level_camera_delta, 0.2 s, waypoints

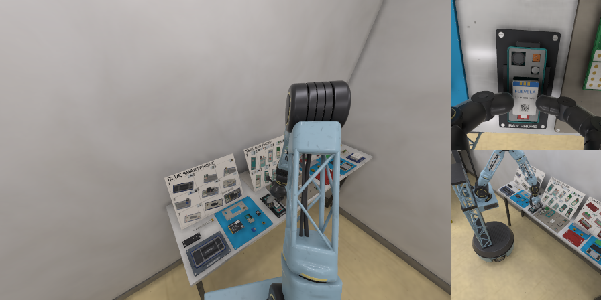R 306 786 577, 0 100 0, 85 0 52, 26, tips 0 -27 158, 30 122 160, 0 23 160, -30 120 162. Base. Camera 1635, 0 56 83, 100 0 0

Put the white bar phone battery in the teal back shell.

R500507500500501501498t500500500i500500500m500498499r500503498 B500500500
